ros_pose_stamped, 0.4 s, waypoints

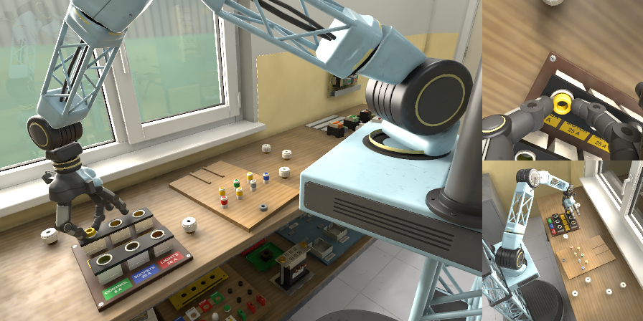R 691 434 78, 0 0 -100, 28 -96 0, 21, tips 0 -24 176, 30 101 174, 0 20 178, -30 100 174. Camera -50 644 544, 60 -69 -41, -77 -64 -5
pose: {position: {x: 0.6910, y: 0.4336, z: 0.0780}, orientation: {x: -0.990, y: -0.140, z: 0.001, w: 0.001}}
gripper: {position: 0.0205}
thumb: {thumb_x: 0.0000, thumb_y: -0.0237, thumb_z: 0.1757}
index: {index_x: 0.0303, index_y: 0.1007, index_z: 0.1738}
middle: {middle_x: 0.0000, middle_y: 0.0201, middle_z: 0.1780}
ring: {ring_x: -0.0303, ring_y: 0.1003, ring_z: 0.1738}

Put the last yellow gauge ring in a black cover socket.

pose: {position: {x: 0.6912, y: 0.4337, z: 0.0779}, orientation: {x: -0.990, y: -0.142, z: 0.001, w: 0.002}}
gripper: {position: 0.0252}
thumb: {thumb_x: 0.0000, thumb_y: -0.0268, thumb_z: 0.1757}
index: {index_x: 0.0303, index_y: 0.1003, index_z: 0.1740}
middle: {middle_x: 0.0000, middle_y: 0.0233, middle_z: 0.1781}
ring: {ring_x: -0.0303, ring_y: 0.1002, ring_z: 0.1739}
